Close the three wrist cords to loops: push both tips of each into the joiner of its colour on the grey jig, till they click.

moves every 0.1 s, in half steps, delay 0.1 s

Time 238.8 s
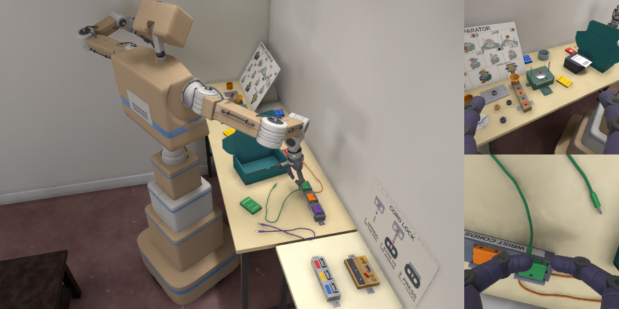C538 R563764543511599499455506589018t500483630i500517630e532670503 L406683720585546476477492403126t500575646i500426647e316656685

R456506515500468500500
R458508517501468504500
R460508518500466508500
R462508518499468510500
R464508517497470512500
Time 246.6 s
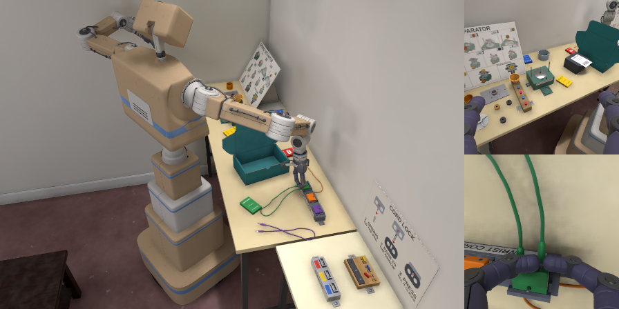C538 R570775546504599483478517596002t500490629i500509630e541677521 L406683720585546476477492403126t500575646i500426647e316656685

Ri500484490
hold
Rt500510493i500483489
hold
Rt500511492i500482487
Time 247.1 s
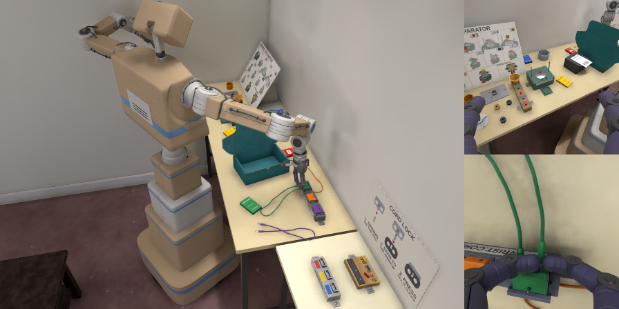C538 R570775545504598483478517596002t500490629i500509631e541677521 L406683720585546475477492403126t500575646i500426647e316656685

hold
Rt500512492i500481486
hold
Rt500513491i500480485
hold
Rt500514491i500478484
R502498499
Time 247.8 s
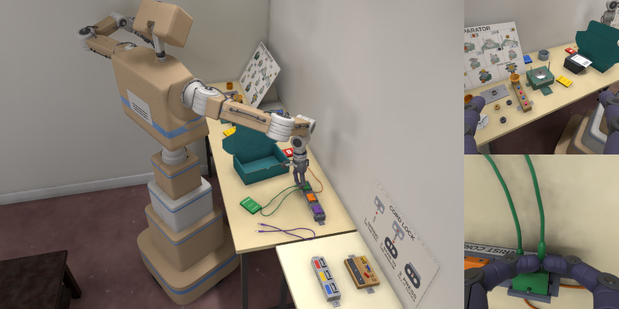C538 R570775545504598483478517596001t500491629i500508630e541677521 L406683720585546475477492403126t500575646i500426647e316656685

R508498500t500514490i500477483
R508498500t500515489i500476482
hold
Ri500475480
Rt500516488
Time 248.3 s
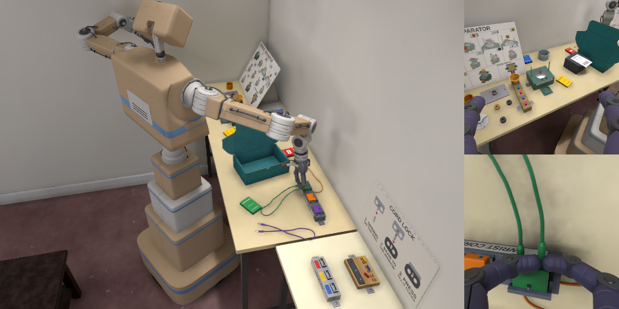C538 R571775546504598483478517596001t500491629i500508630e541677522 L406683720585546475477492403126t500575646i500426647e316656685

Rt500515489i500476481
Rt500507496i500488493
Rt500499500i500500501
Rt500497500i500502500
Rt500496500i500504500
R502500499
hold
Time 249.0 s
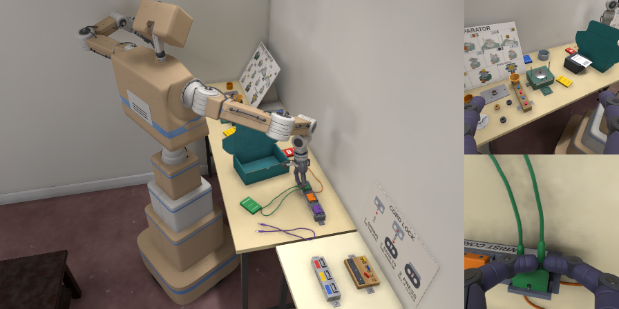C538 R571775546504598483478517596005t500488629i500510630e541677522 L406683720585546475477492403126t500575646i500426647e316656685

Ri500503501
Rt500498501i500503501
R496498499496500499500i500504501
R490498497492502498500t500497501
R485500496490502497500i500502500
R481498495490502497500t500501500i500499500
